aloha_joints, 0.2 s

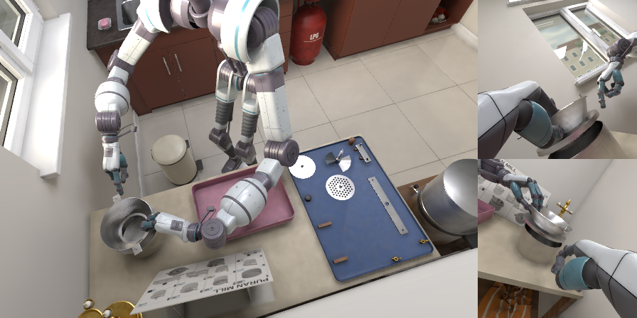R joints 40 44 -39 117 33 -52 20, 656 -118 102, 22 14 -97, 83 50 26, 0, tips 45 96 117, 40 136 150, 8 50 80. L joints 36 26 -7 87 112 -58 -78, 746 171 163, 39 -71 -59, -26 52 -81, 0, tips 22 -49 152, 31 -67 154, 7 -68 154. Torso joints 514. Base. Camera 752 675 1113, -37 -35 -86, -56 83 -9
[0.624, 0.456, -0.120, 1.511, 1.946, -1.008, -1.365, 0.00, 0.022, -0.049, 0.152, 0.031, -0.067, 0.154, 0.007, -0.068, 0.154, 0.701, 0.765, -0.680, 2.040, 0.577, -0.906, 0.346, 0.00, 0.045, 0.096, 0.117, 0.040, 0.136, 0.150, 0.008, 0.050, 0.080, 0.514, 0.000, 0.000, 0.000]

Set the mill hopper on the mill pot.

[0.624, 0.436, -0.115, 1.493, 1.958, -1.013, -1.391, 0.00, 0.026, -0.079, 0.139, 0.029, -0.045, 0.144, 0.007, -0.053, 0.145, 0.700, 0.766, -0.680, 2.040, 0.577, -0.906, 0.347, 0.00, 0.045, 0.096, 0.117, 0.040, 0.136, 0.149, 0.008, 0.050, 0.080, 0.514, 0.000, 0.000, 0.000]
